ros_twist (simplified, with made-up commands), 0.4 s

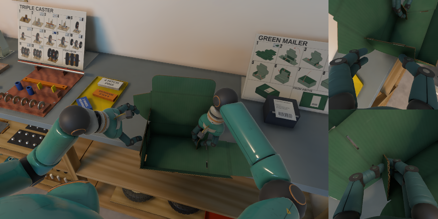R 549 -210 893, 4 18 -98, 35 92 18, 0, tips 0 -3 141, 12 11 147, -12 8 145. L 459 12 1010, 67 -36 -65, -74 -44 -51, 70, tips 0 44 146, 12 -42 146, -12 -43 146. Base. Camera 3 -207 1551, 71 19 -68, 28 -96 2

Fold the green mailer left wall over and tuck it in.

right_twist: {linear: {x: 0.000, y: 0.000, z: 0.000}, angular: {x: 0.00, y: 0.00, z: 0.00}}
right_gripper: {position: 0.000}
right_thumb: {thumb_x: 0.000, thumb_y: 0.000, thumb_z: 0.000}
right_index: {index_x: 0.000, index_y: 0.000, index_z: 0.000}
right_middle: {middle_x: 0.000, middle_y: 0.000, middle_z: 0.000}
left_twist: {linear: {x: -0.029, y: 0.010, z: -0.099}, angular: {x: -0.19, y: 0.14, z: 0.04}}
left_gripper: {position: 0.072}
left_thumb: {thumb_x: 0.000, thumb_y: 0.000, thumb_z: 0.000}
left_index: {index_x: 0.000, index_y: 0.000, index_z: 0.000}
left_middle: {middle_x: 0.000, middle_y: 0.000, middle_z: 0.000}
cmd_vel: {linear: {x: 0.000, y: 0.000}, angular: {z: 0.000}}
